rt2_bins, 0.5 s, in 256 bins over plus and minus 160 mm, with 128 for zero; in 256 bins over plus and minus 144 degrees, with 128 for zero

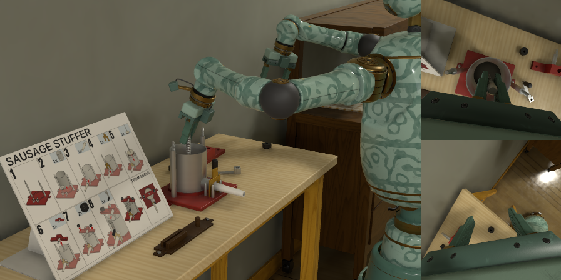R 630 -51 195, 23 13 -96, -39 -90 -21, 71. L 444 529 162, 35 12 -93, 34 -94 0, 14. Base. Camera -857 1685 727, 69 -66 -31, -69 -72 0

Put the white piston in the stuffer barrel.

0 128 128 128 128 128 128 90 128 128 128 128 128 128 168 128 128 128
